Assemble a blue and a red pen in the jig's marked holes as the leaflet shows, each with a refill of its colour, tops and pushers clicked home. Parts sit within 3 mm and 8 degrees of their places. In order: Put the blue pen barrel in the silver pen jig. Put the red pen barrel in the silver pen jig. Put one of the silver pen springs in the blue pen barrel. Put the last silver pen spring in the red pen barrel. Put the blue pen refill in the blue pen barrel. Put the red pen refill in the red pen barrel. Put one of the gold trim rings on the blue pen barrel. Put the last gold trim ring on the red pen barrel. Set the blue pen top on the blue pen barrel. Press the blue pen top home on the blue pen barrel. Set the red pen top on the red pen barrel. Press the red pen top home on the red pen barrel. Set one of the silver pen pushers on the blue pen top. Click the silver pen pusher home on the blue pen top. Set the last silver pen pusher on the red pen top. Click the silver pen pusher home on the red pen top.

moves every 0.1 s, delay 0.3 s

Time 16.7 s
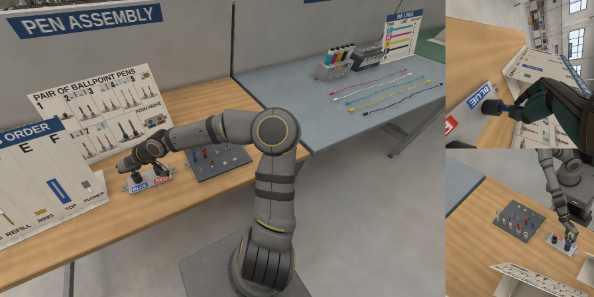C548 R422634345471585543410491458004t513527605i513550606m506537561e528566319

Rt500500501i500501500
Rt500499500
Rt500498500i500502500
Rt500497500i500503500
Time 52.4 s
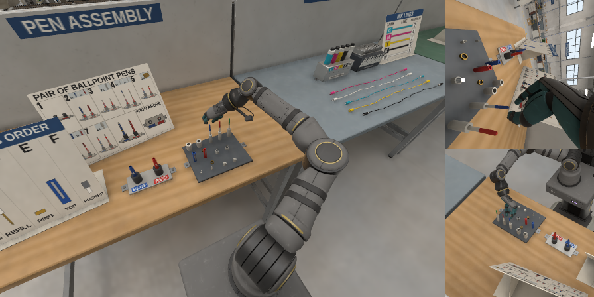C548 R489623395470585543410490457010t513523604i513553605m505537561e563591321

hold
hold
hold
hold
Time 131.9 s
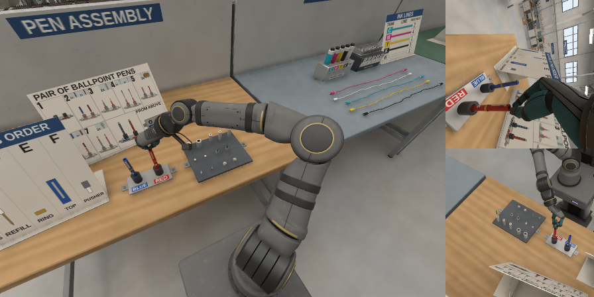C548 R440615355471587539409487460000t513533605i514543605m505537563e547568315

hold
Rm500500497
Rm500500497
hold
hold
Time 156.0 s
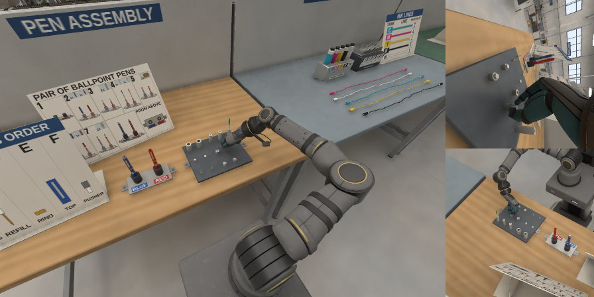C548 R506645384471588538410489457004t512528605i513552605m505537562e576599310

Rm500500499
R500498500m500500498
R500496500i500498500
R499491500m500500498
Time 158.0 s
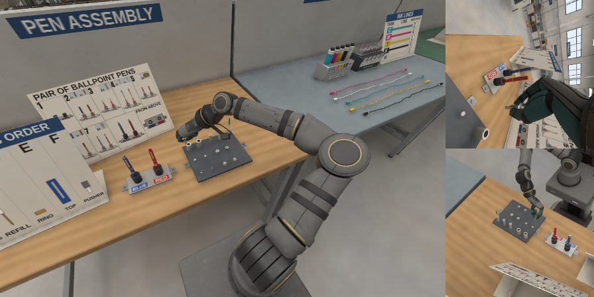C548 R466618366472588538410490457001t512530604i513550605m505537559e563578312

R454486479
R467494485
R480502491
R491506496
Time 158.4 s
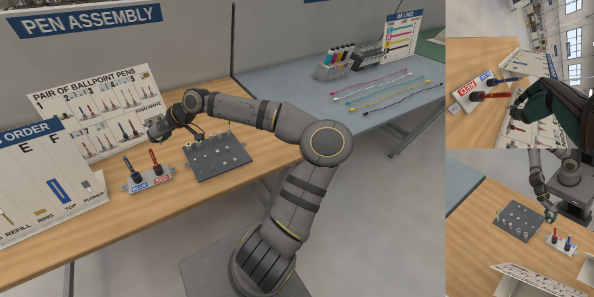C548 R447611358472588538410490457001t512530604i513550605m505537559e552570314

hold
hold
hold
R500500501
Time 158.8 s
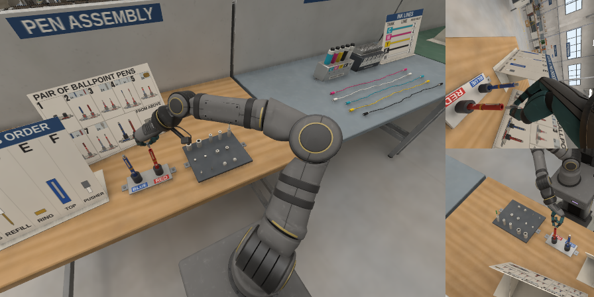C548 R440611355472588538410489457001t512530604i513550605m505537559e546567315

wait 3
R501503501497500503500
R502506501495500505500
R503511501495500505500
R502512501
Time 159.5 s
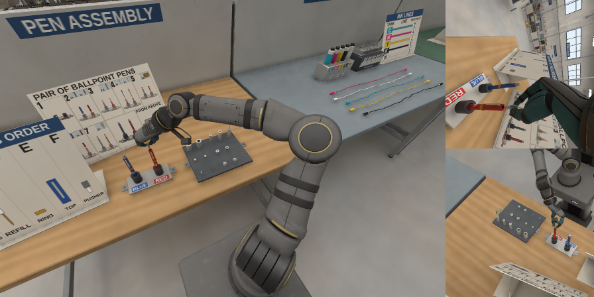C548 R440612355471588538410489457001t512530604i513550605m505537559e546568315

R501510500
hold
hold
hold
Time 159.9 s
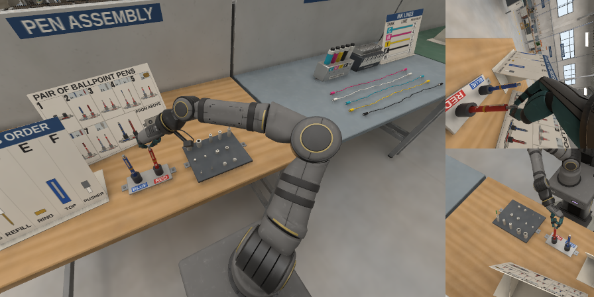C548 R441614355467588534411483458001t512530604i513550605m505537559e548571317

hold
Rt501501500i500499500
Rt500499500i500499500
Ri500501500
Rt500498500i500502500
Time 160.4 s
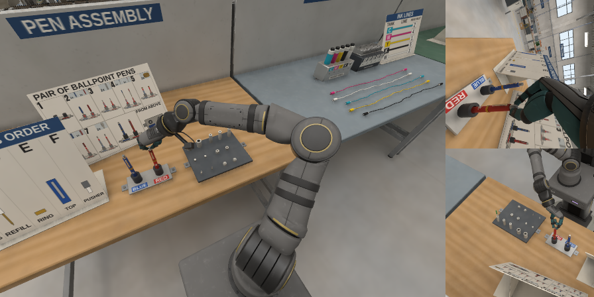C548 R441616355467588534411483458001t512530604i513550605m505537559e548571318

Rt500498500i500503500
Rt500497500i500503500
Rm500500501
Rt500498500m500500502
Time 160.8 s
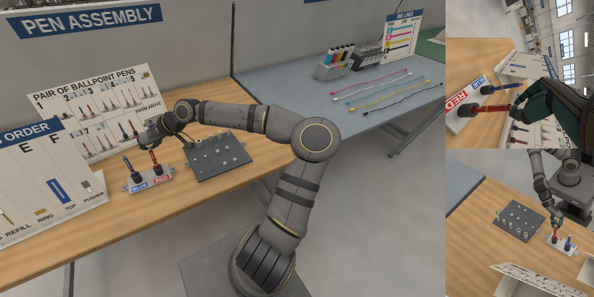C548 R441616355467588534411483458003t512528604i513551605m505537559e548571318

R500497500t500498500i499501500
R500493500m500500502
R499489501
R499488501
R499490501
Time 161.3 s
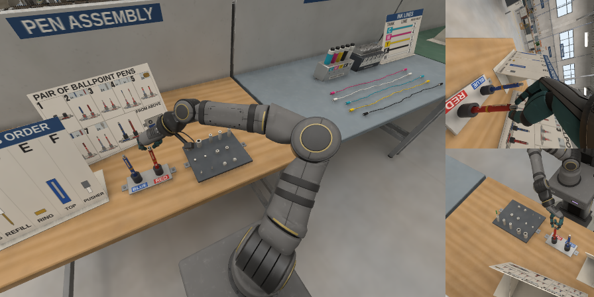C548 R441615355467588534411483458008t512525604i513554605m505537561e548571318

R500494500
hold
hold
hold
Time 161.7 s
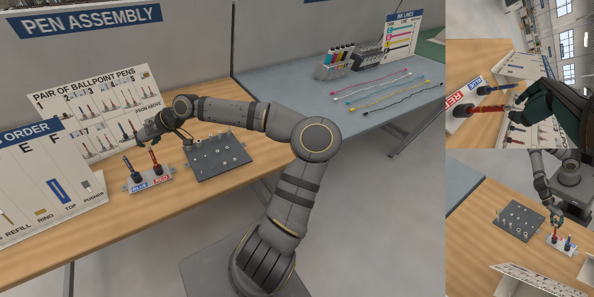C548 R440612355467588534411483458008t512524604i513554605m505537562e548571317

Rt500502500i500497500
Rt501504500i501495500
Ri501495500
Rt501504500i501494500
Rt500503500i500495500
Rt500503501i500495500
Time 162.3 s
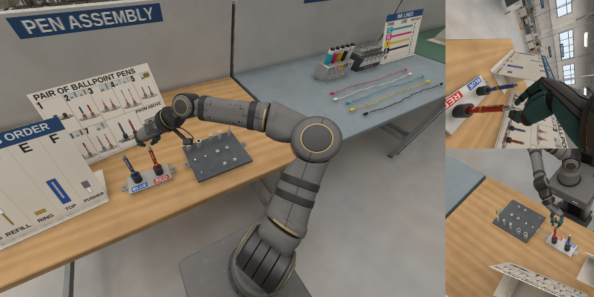C548 R440612355467588534411483458004t513527604i513550606m505537562e548570317

Rt500503500i501495499
Rt500504500
Rt500505500
Rt500505500i500499500
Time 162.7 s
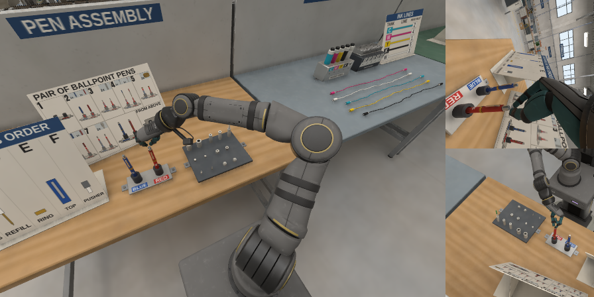C548 R440612355467588534411483458000t513531605i514545606m505537562e548570317

Rt500503500i499500500
Rt500504498i500496499m500500499
Rt500505498i501494498m500500498
Rm500500497
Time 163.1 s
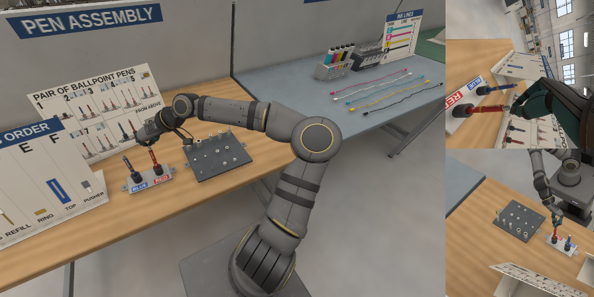C548 R440612355467588534411483458000t513534605i514544605m505537562e548570317

hold
R500502500m500500497
R500506500
R500510500
R500511500
R500510500t501504499i501496499
hold
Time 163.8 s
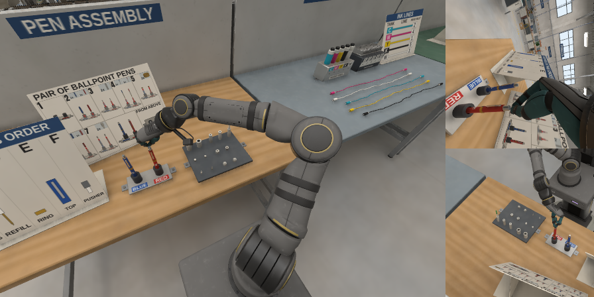C548 R440612355467588534411483458000t513534604i514543605m505537558e548571317

R500505501
R500500502
R500496502t502504499i501494498
R500493501
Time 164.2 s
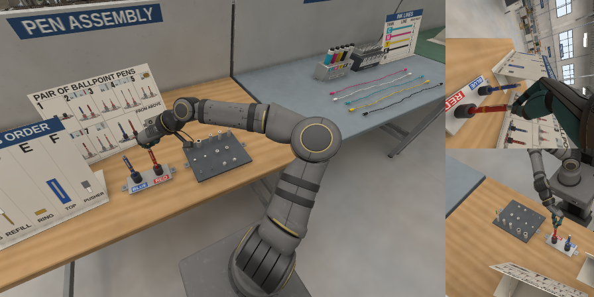C548 R440614355466588535411482458000t511535604i514544606m506537557e548571318

R500492500i500495498
hold
hold
R500499501
